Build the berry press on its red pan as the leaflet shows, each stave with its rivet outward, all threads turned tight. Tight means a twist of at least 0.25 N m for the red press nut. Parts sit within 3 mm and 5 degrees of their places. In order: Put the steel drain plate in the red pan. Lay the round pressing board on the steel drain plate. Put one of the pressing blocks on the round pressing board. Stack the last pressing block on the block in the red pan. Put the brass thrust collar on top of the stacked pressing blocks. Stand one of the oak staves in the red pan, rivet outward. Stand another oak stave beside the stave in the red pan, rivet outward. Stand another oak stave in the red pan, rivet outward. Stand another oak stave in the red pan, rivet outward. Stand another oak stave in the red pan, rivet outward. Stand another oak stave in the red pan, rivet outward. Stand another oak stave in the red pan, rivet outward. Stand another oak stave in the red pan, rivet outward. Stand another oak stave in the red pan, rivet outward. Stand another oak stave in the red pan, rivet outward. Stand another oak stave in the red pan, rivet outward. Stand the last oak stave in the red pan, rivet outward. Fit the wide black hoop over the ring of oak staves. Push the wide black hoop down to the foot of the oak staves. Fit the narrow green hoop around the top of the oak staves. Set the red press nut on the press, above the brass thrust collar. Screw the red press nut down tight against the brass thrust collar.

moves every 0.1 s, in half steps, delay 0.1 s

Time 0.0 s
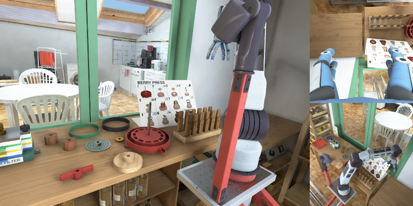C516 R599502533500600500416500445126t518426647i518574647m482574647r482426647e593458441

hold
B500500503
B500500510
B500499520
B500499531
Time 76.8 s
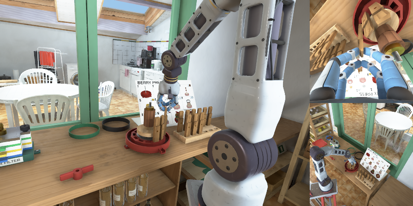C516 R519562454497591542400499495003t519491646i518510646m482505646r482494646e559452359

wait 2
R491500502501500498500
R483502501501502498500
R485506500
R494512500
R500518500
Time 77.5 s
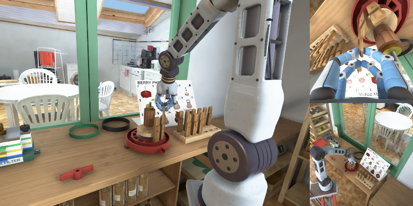C516 R517563454499591542400500496003t519491646i518510646m482505646r482494646e558453360

R500522500
R501516498
R500510500
hold
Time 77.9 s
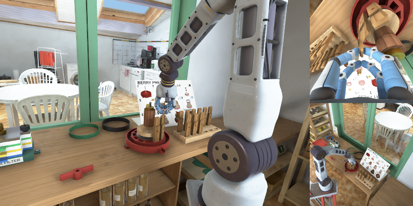C516 R517566454499591542400500496003t519491646i518510646m482505646r482494646e557453362

hold
hold
R500508500t500509496i499487494m500487494r500512494
R500518500t500503499i500495498m500496498r500504498
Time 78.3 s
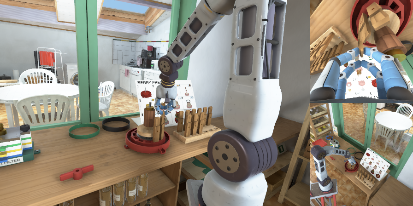C516 R517567454499591542400500496003t519491646i518510646m482505646r482494646e557453362

R500520500498500499500t500499500i500501500m500501500r500499500
R500512500
Ri500501500m500501500
R502502501t500500499i500502500r500499500
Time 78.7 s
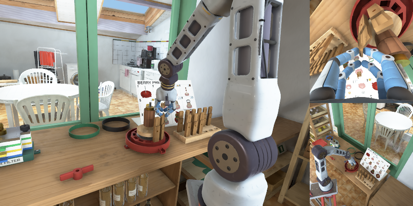C516 R517570454498591541400500496006t519489646i518511646m482507646r482492646e556453364

R502502501t500497500i500504500m500502500r500497500
R502500501t500494500i500508500m500507500r500493500
R500486500501504498500t500494500i500508500m500509500r500493500
R505468504501510498500t500497500i500509500r500494500
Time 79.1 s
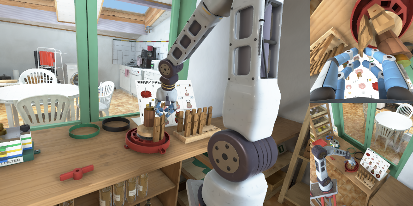C516 R518569454499591541400501497016t519483646i518515646m482512646r482487646e556453364

R526446512502522501500i500508501
R552434521502536501500i500503501r500498501
R582446532500550500500i500497501
R603466540500558500500i500495500m500501500
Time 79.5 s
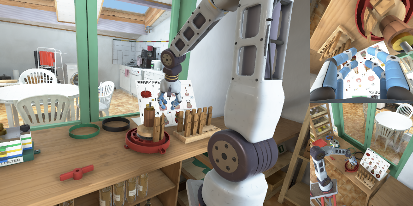C516 R528558458508591541402500519022t519483646i518521647m482516646r482483647e559452359

R616488546500560500500
R616500544501560498500
R616516544501560498500
R614526544501560498500
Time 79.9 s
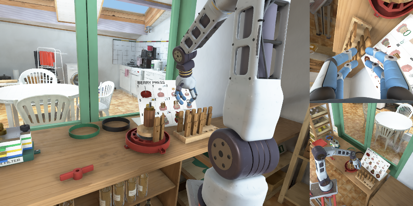C516 R551557466524591534418500558018t519483646i518517647m482517646r482483647e559453366

R607538541501556498500
R593542537501548498500
R566544525501534498500
R539546516501520498500
